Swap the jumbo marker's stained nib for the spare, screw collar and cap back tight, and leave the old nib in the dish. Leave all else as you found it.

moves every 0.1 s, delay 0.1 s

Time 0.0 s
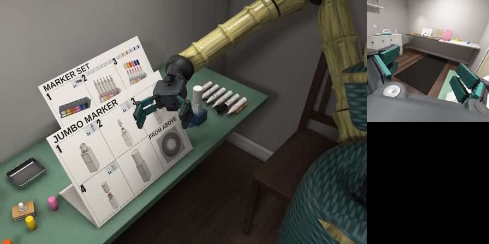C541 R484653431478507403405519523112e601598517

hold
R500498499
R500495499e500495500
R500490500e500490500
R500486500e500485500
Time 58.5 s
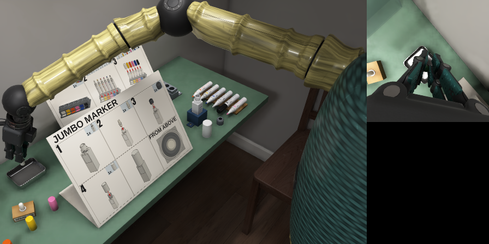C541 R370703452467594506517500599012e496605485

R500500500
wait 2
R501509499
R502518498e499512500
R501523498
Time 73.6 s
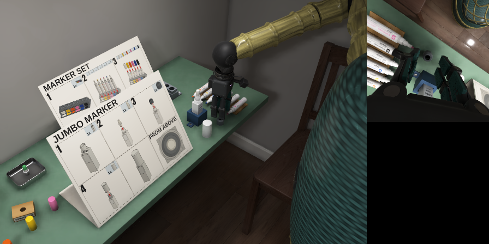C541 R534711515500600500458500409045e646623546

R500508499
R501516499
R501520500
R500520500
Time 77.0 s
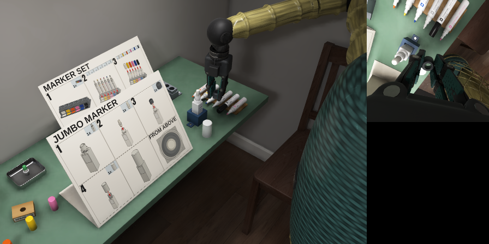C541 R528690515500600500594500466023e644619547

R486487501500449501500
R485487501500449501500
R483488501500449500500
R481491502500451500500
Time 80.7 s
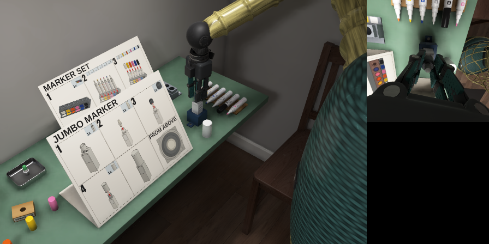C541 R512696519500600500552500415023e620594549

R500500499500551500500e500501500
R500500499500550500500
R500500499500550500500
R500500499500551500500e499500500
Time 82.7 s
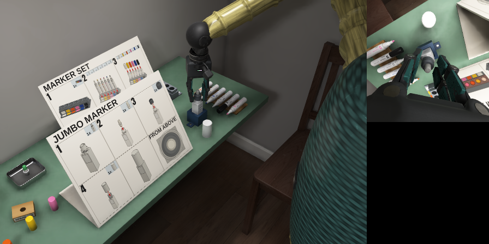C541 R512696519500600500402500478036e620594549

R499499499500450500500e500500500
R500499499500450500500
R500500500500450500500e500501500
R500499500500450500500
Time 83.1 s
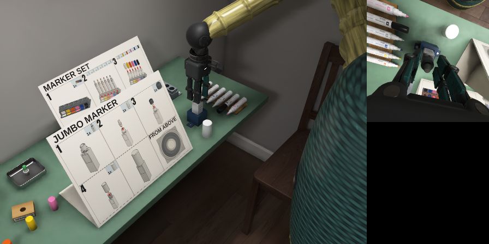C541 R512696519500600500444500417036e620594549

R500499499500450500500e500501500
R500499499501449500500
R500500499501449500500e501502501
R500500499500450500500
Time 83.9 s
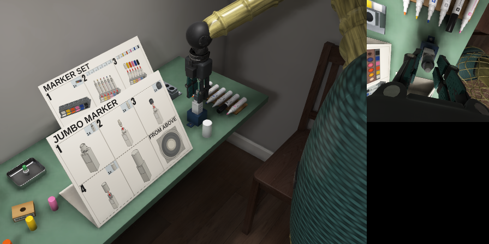C541 R512696519500600500581500441036e620594549

R499499499500450500500e499500500
R500500499500450500500
R500500499500450500500e503503501
R500499500500449500500
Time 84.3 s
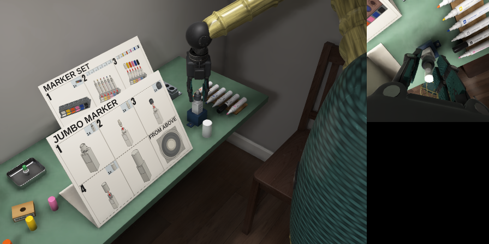C541 R512696519500600500599500513036e620594549

R500499500500450500500
R500499499500455501500
R500500499500461500500e500501500
R500500499500476500500
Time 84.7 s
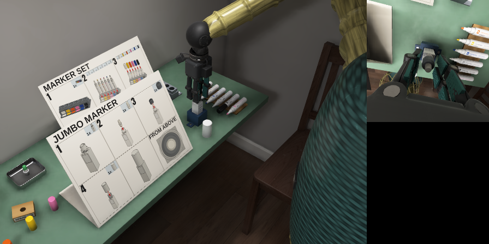C541 R512696519500600500566500575036e621594549

hold
R500499499500499500500
R500499499500500500464
hold
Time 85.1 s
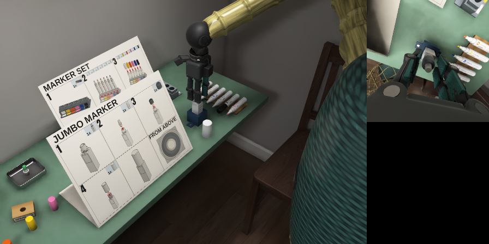C541 R512696519500600500555500584036e621595549

hold
hold
R500500500501502500500
R500500500501515500500
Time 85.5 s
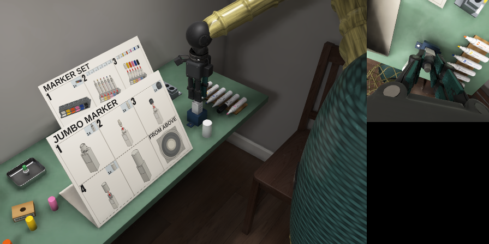C541 R512696519500600500555500583023e621595549

R500500499500530500500
R500500500500541500500e499501500
R500500500500547500500
R500500499500549500500e499501500
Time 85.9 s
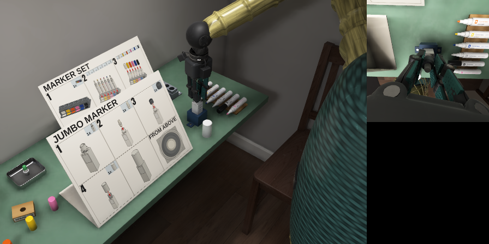C541 R512696519500600500588500548023e620594549

R500500499500550500500
R500500499500550499500e498499500
R500500499500550499500
R500500499500550500500
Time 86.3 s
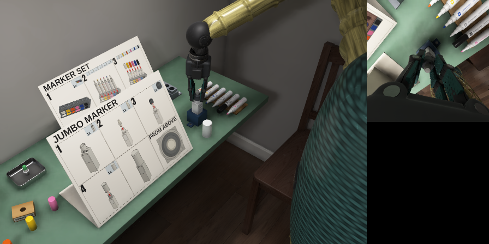C541 R512696519500600500597500474023e621595549

R501500499500551500500e500501500
R500500499499551500500
R500500499499550500500
R500500499499550499500e498499500
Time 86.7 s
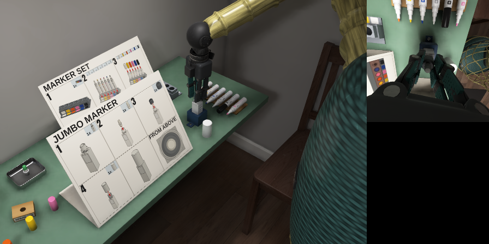C541 R512696519499600501552501414023e621594549

R500500499499550499500
R500500499499550500500
R500500499499550500500e500501500
R500500499499551500500
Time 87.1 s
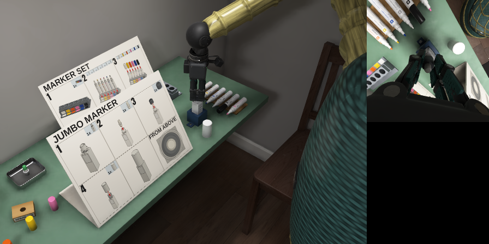C541 R512696519500600501478501402023e620593549

R500500499499551500500e500501500
R500500499499550500500
R500501499500550501500e501501500
R500501499500550501500
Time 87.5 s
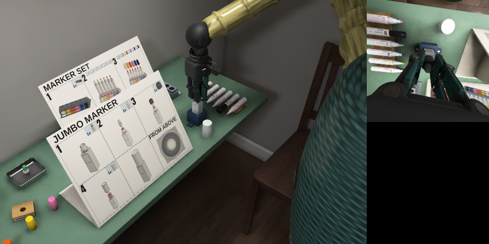C541 R512696519501600501417501445023e619593549

R500501499499550501500e501503500
R499501499499546501500
R499501499500539501513e503504501
R500501499500524501500
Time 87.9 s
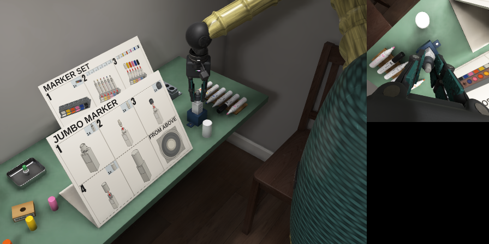C541 R512696519501600500401501513023e619592549

hold
R500499500
hold
R499499499500500500500
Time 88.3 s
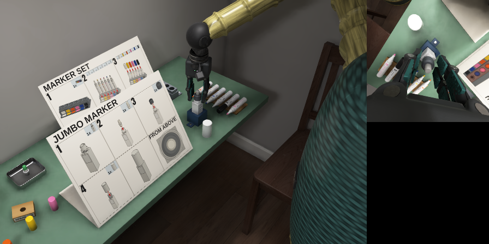C541 R512696519500600500404500527036e620594549

hold
hold
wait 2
R500500499500484500500
R500500499500467500500
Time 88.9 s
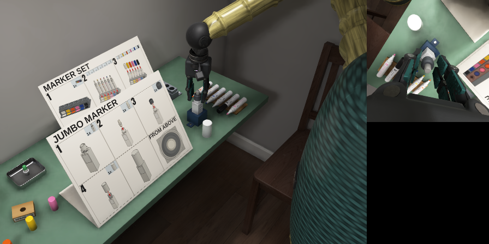C541 R512696519500600500404500527036e620594549

R500499500500457500500e501501500
R500499500500452500500
R500500499500450500500e502502501
R500499499500450500500
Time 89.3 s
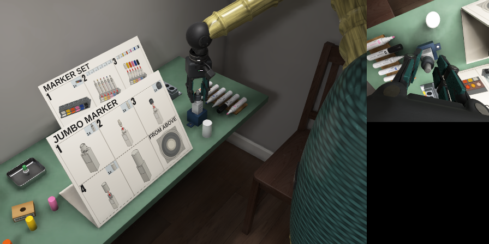C541 R512696519500600500406500467036e620594549

R500499499500450500500
R500499499501450500500e500501500
R500500499501450500500
R500500500500450500500
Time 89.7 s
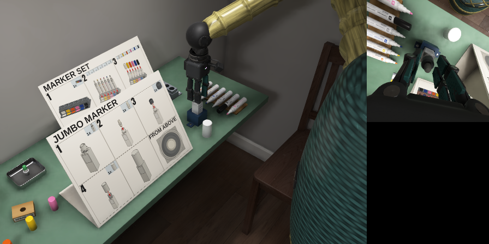C541 R512696519500600500454500411036e620594549

R500499500500450500500e501501500
R500499499500450500500
R500499499500450500500e500502500
R500499500500450500500
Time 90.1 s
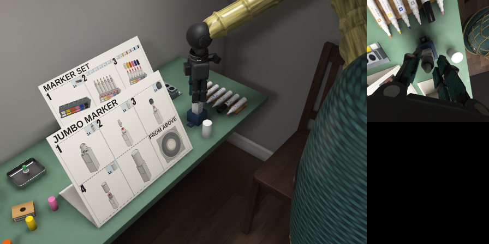C541 R512696519500600500529500404036e620594549

R500500499500450500500
R500499499500449500500e499500500
R500499499501449500500
R500500500500450500500e502504501
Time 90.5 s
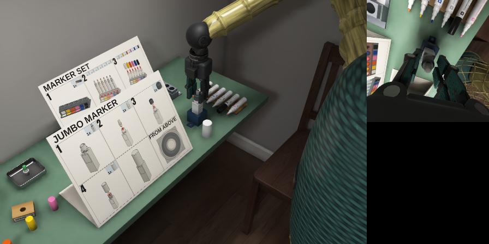C541 R512696519500600500587500451036e620594549

R500500499500450500500
R500500499500450500500
R499499499500450500500
R500499499500451500500e501501500
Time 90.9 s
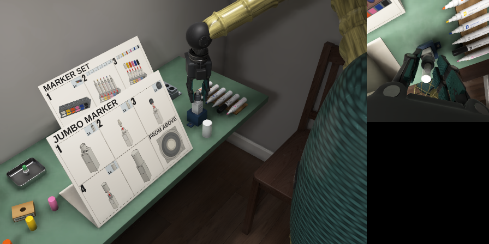C541 R512696519500600500597500525036e620594549

R500499500500455500500
R500499500500462500500
R500499499500478501500
R500500499500493500500
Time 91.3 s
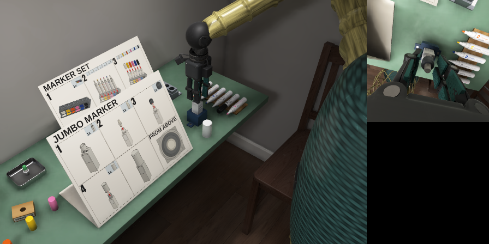C541 R512696519500600500560500580036e620594549

R500500500500499500500
R500499500500500500464
hold
R500499499
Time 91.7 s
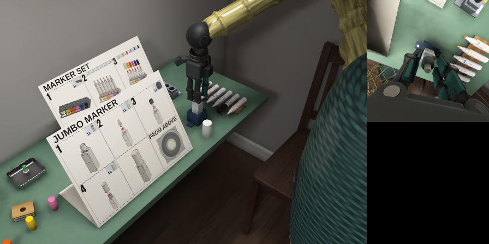C541 R512696519500600500555500584031e620594549

hold
R500500499500503500500
R500500499500516500500e502503501
R500500499500531500500
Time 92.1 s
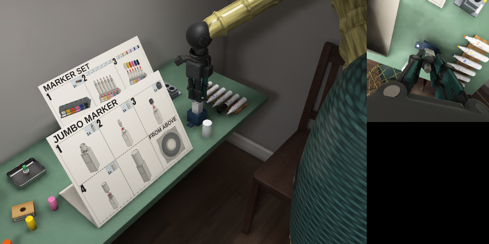C541 R512696519500600500556500583023e620594549

R500500499500542500500
R500500499500548500500e500501500
R500500499500550500500
R500500499500550500500
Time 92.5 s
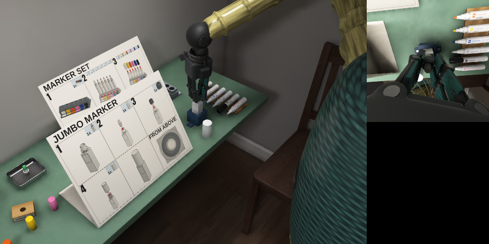C541 R512696519500600500593500538023e620594549

R500500499500550500500e500500500
R500500499500550500500
R500500499500550500500
R500500499500550500500e499500500
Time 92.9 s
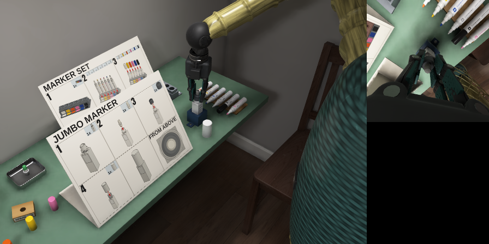C541 R512696519500600500593500463023e620594549

R500500499500550500500
R500500499500550500500e502502501
R500500499500551500500
R499500500499551500500
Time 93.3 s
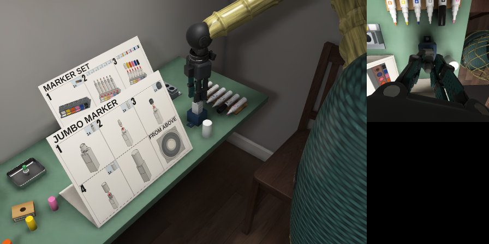C541 R512696519500600501542501409023e620594549

R499500500500550500500e499500500
R500500499500550500500
R500501499500550501500
R500501499500550500500e499499500
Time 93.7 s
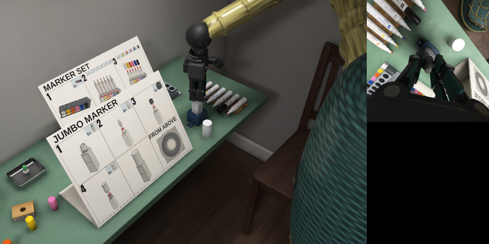C541 R512696519500600500467500406023e620594549

R500501499500550500500
R500501499500551500500
R500501499500551500500e502501501
R500501499500549500500
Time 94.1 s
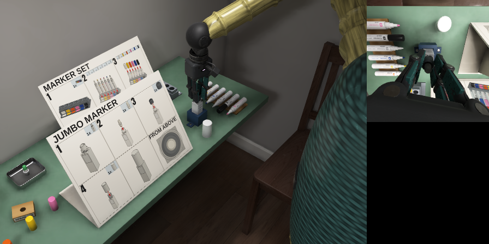C541 R512696519500600501411500455023e619593549

R500501499499545500500
R500501499499538500500
R500501499500524500500
Re502504501
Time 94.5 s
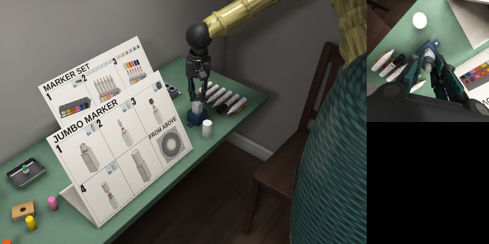C541 R512696519500600500402500519024e619593549

hold
hold
R500500499500501500521
hold
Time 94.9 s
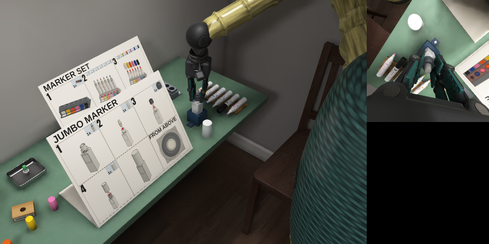C541 R512696519500600500403500526023e620594549

hold
hold
R500498499
R500489499
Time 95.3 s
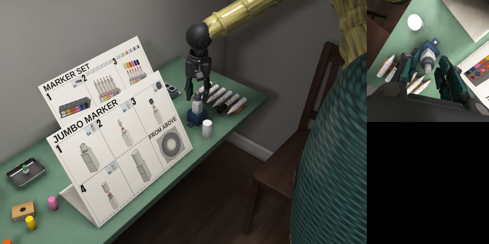C541 R512697519500600500404500527044e620594549

R500480499
R500474499500499500500
R500473497500497500500
R503481489500491500500
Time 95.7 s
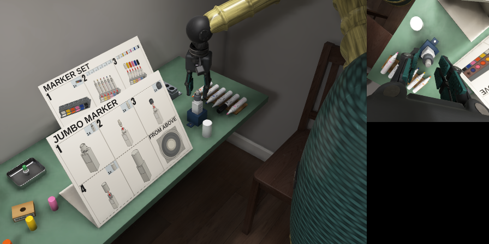C541 R513689519500600500404500526044e623593549

R508492479500484500504
R513506469500474500500
R515517464500466500503e497504501
R513527466500463500500e489502501
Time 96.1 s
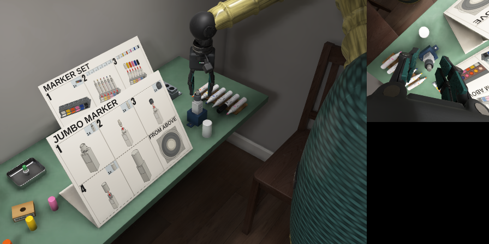C541 R516685511500600500400500502048e625593548

R511533473500465499500e485500502
R507529484500475500500e486500501
R503522493499485500500e490500501
R501511497499493500500
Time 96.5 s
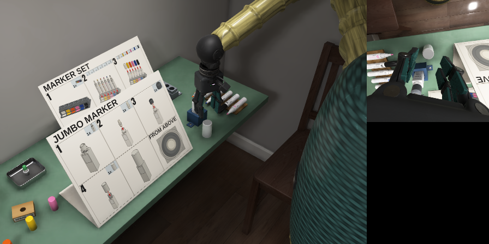C541 R520698500500600501411500455051e619593549

R500503499
hold
hold
R501510500
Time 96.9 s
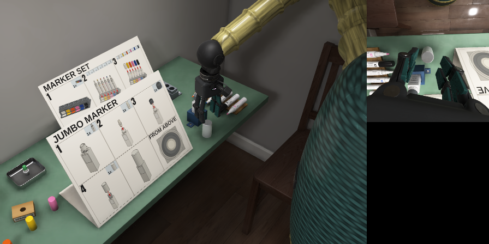C541 R520701499500600500414500449051e617593549

R501521500
R500527500
R500528500e485504501
R501523499e489505501
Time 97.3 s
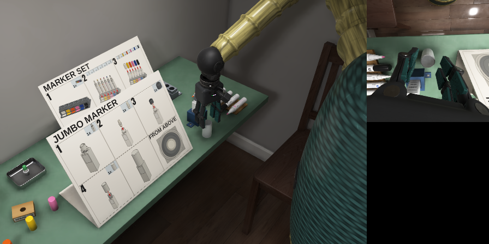C541 R520709499500600500414500449051e613593549

R501514499e494503501
R500505499e497502500
hold
hold
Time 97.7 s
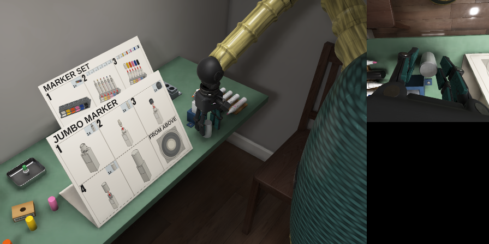C541 R521716499500600500414500449051e609595550

R500500500500500500460
R500500500500500500460
R500500499500500500460
R500499499500500500461
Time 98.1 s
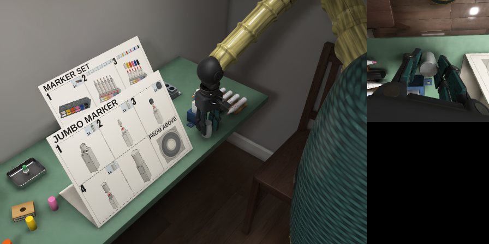C541 R521716499500600500414500449031e609595550

hold
hold
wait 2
R500488500
R499475500500499500500
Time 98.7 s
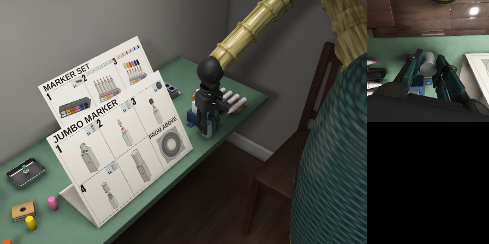C541 R521716499500600500414500449031e609595550

R500466499500494500500
R500463499501487500500e520497499
R499469500501473500500e515498499
R499477501500459499500e509497499
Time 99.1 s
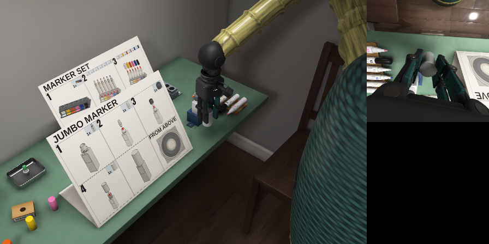C541 R521701499499600500422500437031e618594549

R499481502500453499500e505497498
R498483502500452499500e505498499
R498484503500452500500
R498486504500452500500
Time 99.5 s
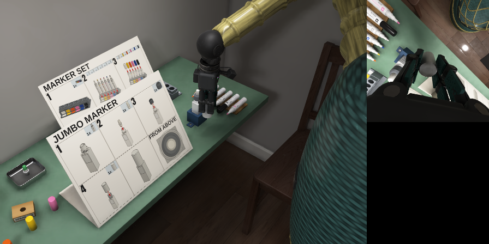C541 R520693500500600500482500402031e621593549

R498487505501452500500
R497487505501452500500e505500500
R497487505500452500500e505503500
R497488507500452500500e505502500
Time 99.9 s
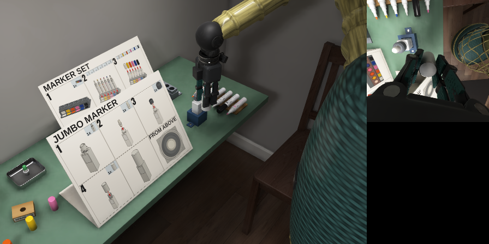C541 R519687503500600500552500415031e624592548

R497489507500452500500e505500500
R496490507500453500500e503500500
R496490508501453500500e502501500
R496491509501452500500e502501500
